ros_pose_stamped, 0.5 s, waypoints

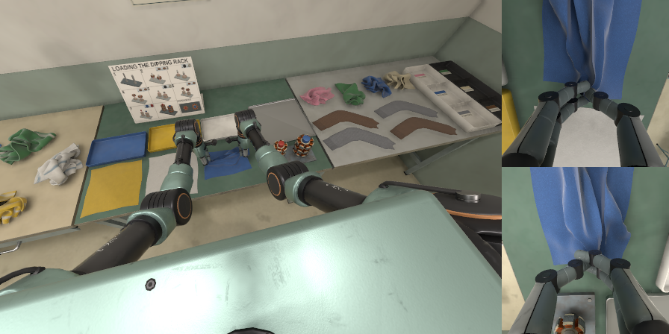R 588 -89 51, -1 7 -100, 100 0 -1, 0, tips 0 2 140, 12 -7 139, -12 5 146. L 589 98 54, 0 -7 -100, -100 -1 0, 0, tips 0 8 144, 12 -1 146, -12 -1 145. Base. Camera 119 -15 769, 47 -11 -88, -23 -97 0
right_pose: {position: {x: 0.5882, y: -0.0886, z: 0.0513}, orientation: {x: -0.706, y: -0.708, z: -0.023, w: 0.027}}
right_gripper: {position: 0.0000}
right_thumb: {thumb_x: 0.0000, thumb_y: 0.0018, thumb_z: 0.1400}
right_index: {index_x: 0.0115, index_y: -0.0069, index_z: 0.1394}
right_middle: {middle_x: -0.0115, middle_y: 0.0052, middle_z: 0.1456}
left_pose: {position: {x: 0.5891, y: 0.0981, z: 0.0541}, orientation: {x: 0.709, y: -0.705, z: 0.027, w: 0.026}}
left_gripper: {position: 0.0000}
left_thumb: {thumb_x: 0.0000, thumb_y: 0.0078, thumb_z: 0.1443}
left_index: {index_x: 0.0115, index_y: -0.0014, index_z: 0.1457}
left_middle: {middle_x: -0.0115, middle_y: -0.0006, middle_z: 0.1453}
base: {forward: 0.0000, left: 0.0000, turn_left: 0.000}

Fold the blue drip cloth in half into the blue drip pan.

right_pose: {position: {x: 0.5968, y: -0.0897, z: 0.0665}, orientation: {x: -0.705, y: -0.708, z: -0.024, w: 0.025}}
right_thumb: {thumb_x: 0.0000, thumb_y: 0.0215, thumb_z: 0.1258}
right_index: {index_x: 0.0115, index_y: -0.0146, index_z: 0.1340}
right_middle: {middle_x: -0.0115, middle_y: -0.0193, middle_z: 0.1318}
left_pose: {position: {x: 0.5971, y: 0.0996, z: 0.0712}, orientation: {x: 0.709, y: -0.705, z: 0.027, w: 0.023}}
left_thumb: {thumb_x: 0.0000, thumb_y: -0.0229, thumb_z: 0.1235}
left_index: {index_x: 0.0115, index_y: 0.0226, index_z: 0.1313}
left_middle: {middle_x: -0.0115, middle_y: 0.0225, middle_z: 0.1309}
base: {forward: -0.0001, left: 0.0000, turn_left: 0.000}
